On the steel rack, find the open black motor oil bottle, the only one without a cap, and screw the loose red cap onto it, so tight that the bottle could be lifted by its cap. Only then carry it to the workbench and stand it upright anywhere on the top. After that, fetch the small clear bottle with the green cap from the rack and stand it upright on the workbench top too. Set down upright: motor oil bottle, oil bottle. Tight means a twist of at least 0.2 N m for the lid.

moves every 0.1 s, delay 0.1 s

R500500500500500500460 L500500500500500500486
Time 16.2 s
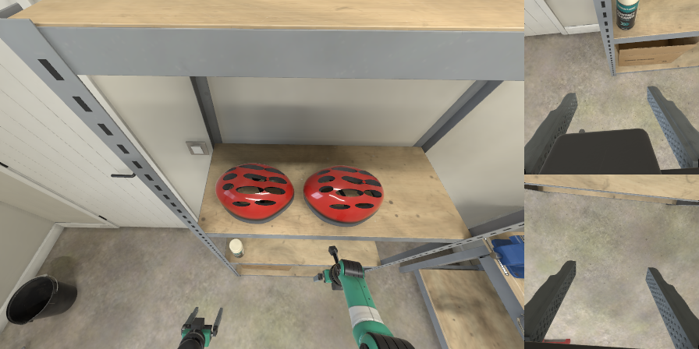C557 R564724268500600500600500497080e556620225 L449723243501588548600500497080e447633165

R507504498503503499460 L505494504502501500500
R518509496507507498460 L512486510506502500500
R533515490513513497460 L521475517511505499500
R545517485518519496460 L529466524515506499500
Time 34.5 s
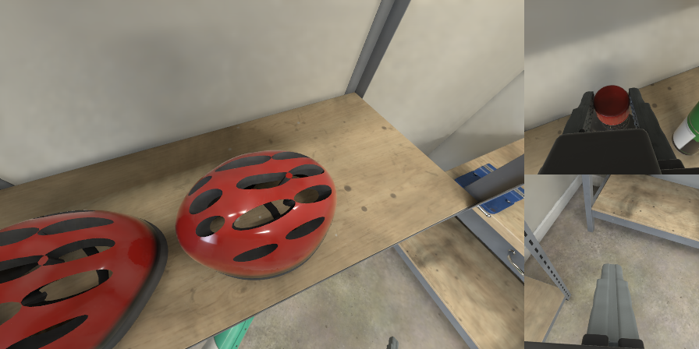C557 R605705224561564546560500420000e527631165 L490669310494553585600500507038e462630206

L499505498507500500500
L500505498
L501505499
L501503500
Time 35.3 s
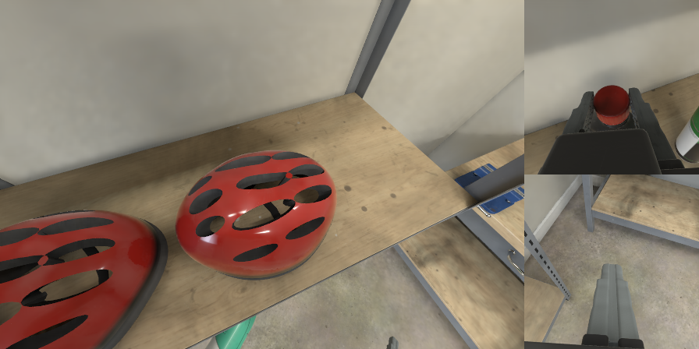C557 R605705224561564546560500420000e527631165 L490672310494546589600500507038e462630205

L499502502497500500500
L499504501494500500500
L499504500491500500500
L500505500490500500500
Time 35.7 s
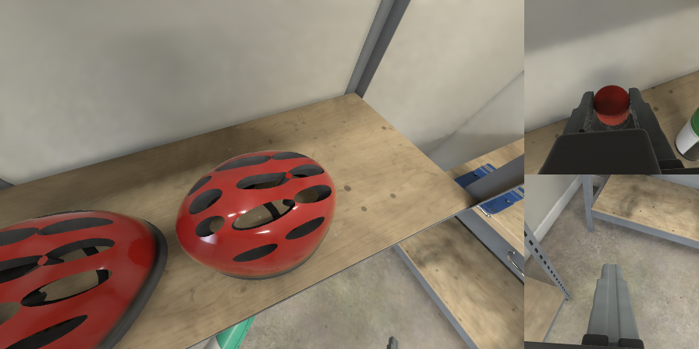C557 R605705224561564546560500420000e527631165 L490672311494549587600500507038e463630206

L500505500491500500500
L500506500
L500507499
L500507499
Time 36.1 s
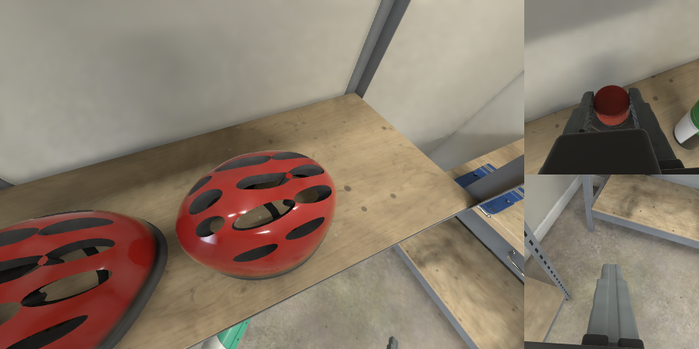C557 R605705224561564546560500420000e527631165 L490674311494557582600500507038e463629208

L500506500
L500506500
L500505500
hold
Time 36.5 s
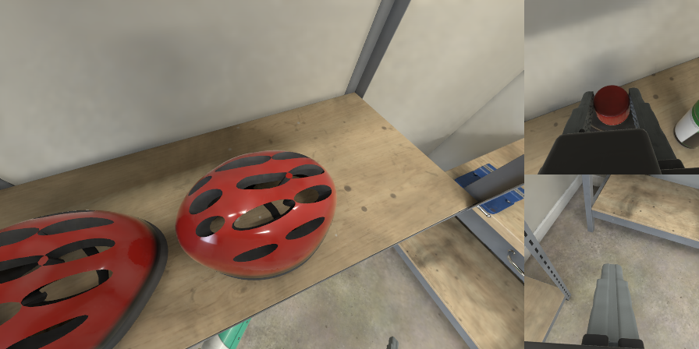C557 R605705224561564546560500420000e527631165 L490676311494557582600500507038e464629209

L500500500
hold
L500500500
hold
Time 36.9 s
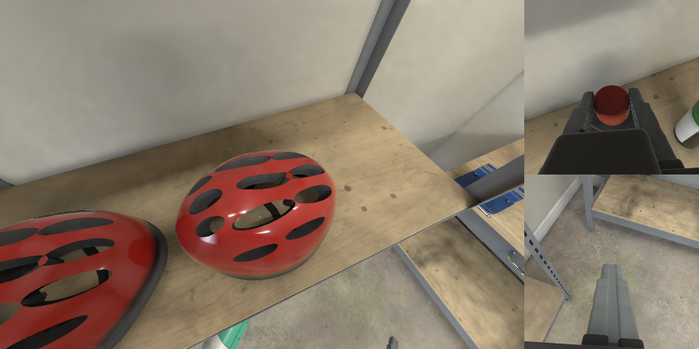C557 R605705224561564546560500420000e527631165 L490676311494557582600500507038e464629209

hold
hold
L501501499500508500500
L501501499499517500500
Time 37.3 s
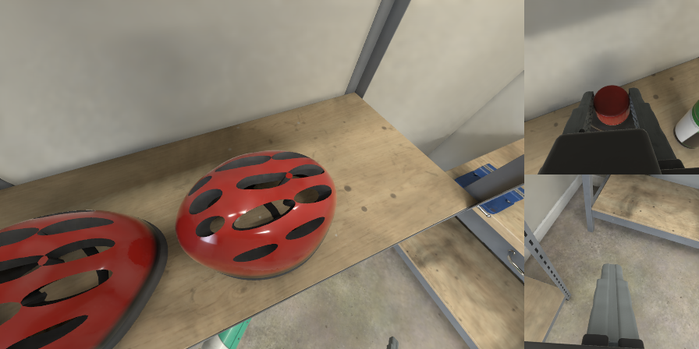C557 R605705224561564546560500420000e527631165 L490676311494557582600500507038e464629209

L502502499499526500500
L502502498499531500500
L502502498499533500500
L502502498499534500500
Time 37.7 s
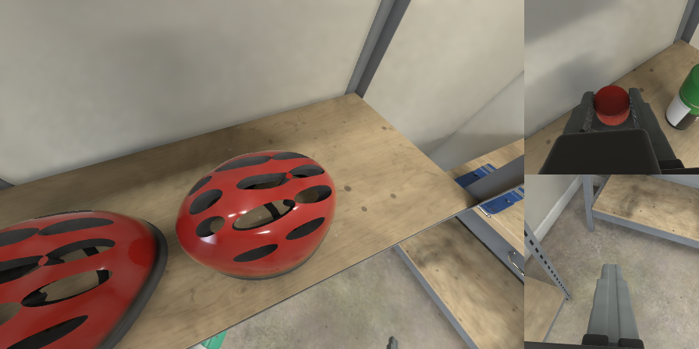C557 R605706224561564546560500420000e527631165 L491676311515558580598500481038e458631206

L502502498499535500500
L502502498500535500500
L502502498500532500500
L502502498500528500500
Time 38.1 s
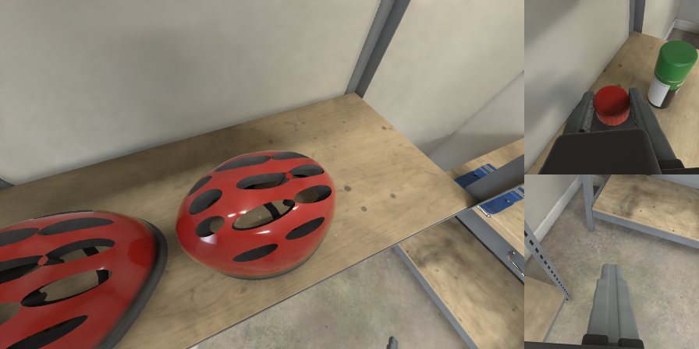C557 R605705224561564546560500420000e527631165 L492676310550557565579500439038e452630209

L501501499500519500500
hold
hold
hold
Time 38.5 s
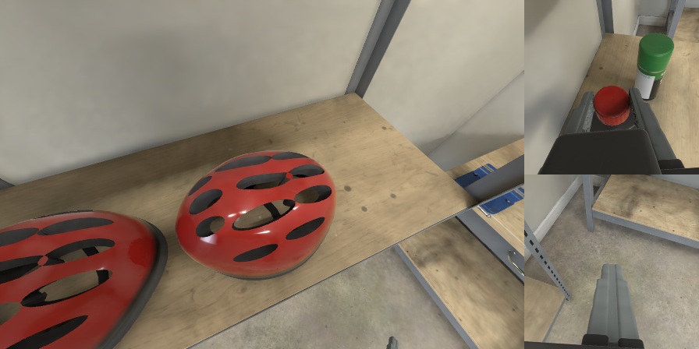C557 R605705224561564546560500420000e527631165 L492676310562557553565500424038e450626218

L500501500
L500501500500500500514
hold
hold
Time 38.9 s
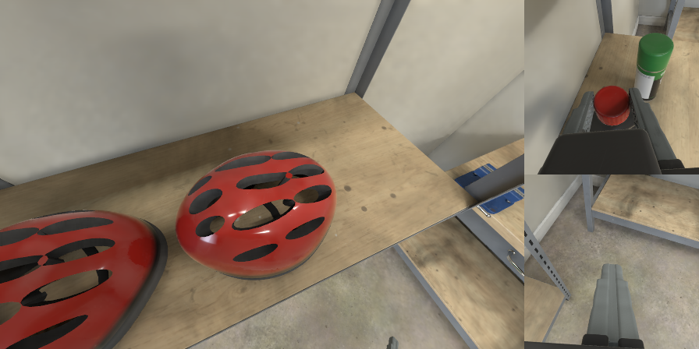C557 R605705224561564546560500420000e527631165 L492676310563557553565500424038e450626218

hold
hold
L499500500500490500500
L497500500499478501500
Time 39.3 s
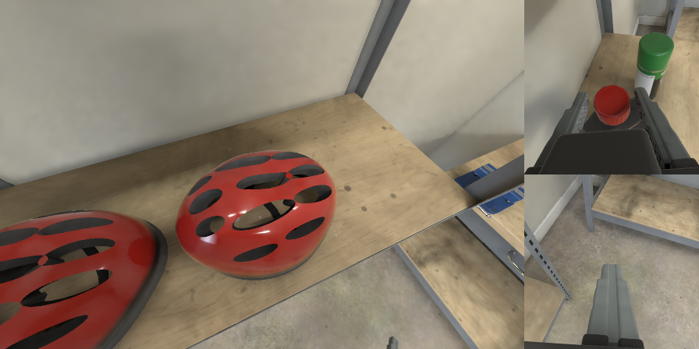C557 R605705224561564546560500420000e527631165 L492676310562557553565500424052e450626218

L497500499499468500500
L497499500500464500500
L497499501501464500500
L498499501501464500500
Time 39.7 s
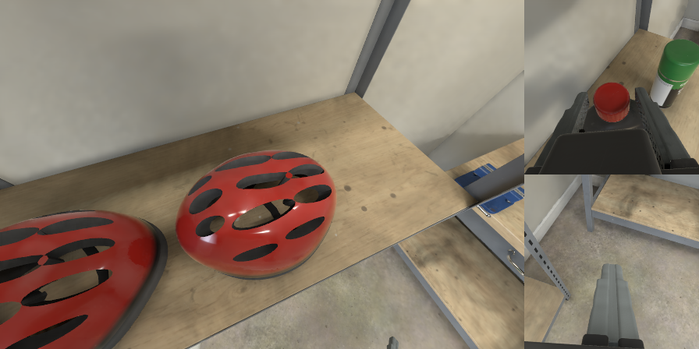C557 R605705223562564546560500420000e527631165 L491676310539559571588500453052e453631208

L498499501501464499500
L498498502501463499500
L496498502501463500500
L496498501501465500500
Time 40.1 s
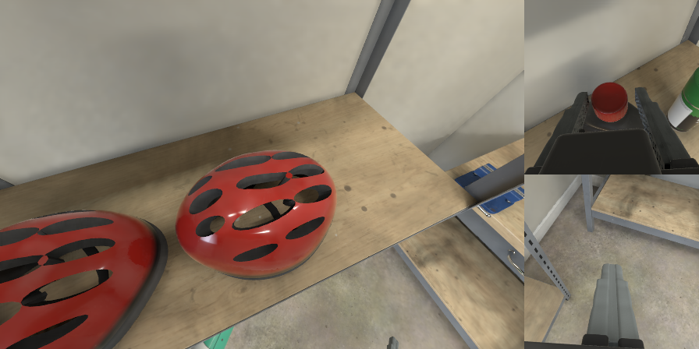C557 R605705223562564546560500420000e527631165 L491676310506558581600500493052e459631206

L496498500501475500500
L498498500
hold
hold
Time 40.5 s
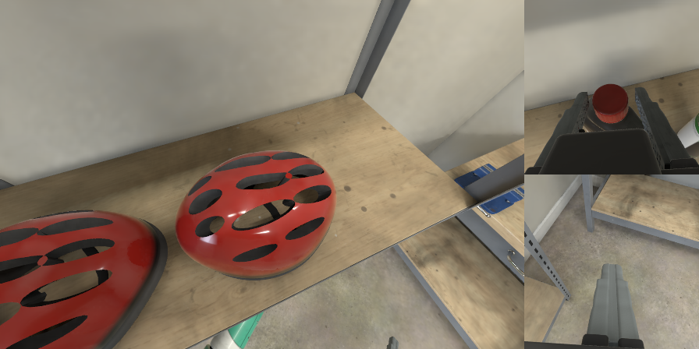C557 R605705224562564546560500420000e527631165 L490676310484557580598500520052e467627211

hold
L500500500500500500460
L500500500500500500460
L500500500500500500460
L500500500500500500460
